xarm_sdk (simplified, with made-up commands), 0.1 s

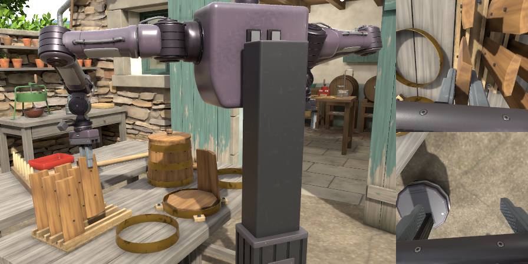R 404 -455 323, 0 1 -100, -5 -100 -1, 110. L 374 464 255, -14 -5 -99, 78 62 -14, 16. Base. Camera -846 451 594, 93 -31 -19, -32 -95 -1
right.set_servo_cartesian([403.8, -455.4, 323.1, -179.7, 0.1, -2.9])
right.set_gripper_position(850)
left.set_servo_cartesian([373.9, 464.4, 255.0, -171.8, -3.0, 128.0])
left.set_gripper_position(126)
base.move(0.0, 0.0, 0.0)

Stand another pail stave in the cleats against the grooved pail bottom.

right.set_servo_cartesian([403.8, -455.6, 322.9, -179.6, 0.2, -2.9])
left.set_servo_cartesian([373.8, 446.6, 277.1, -171.6, -3.0, 127.9])
left.set_gripper_position(2)
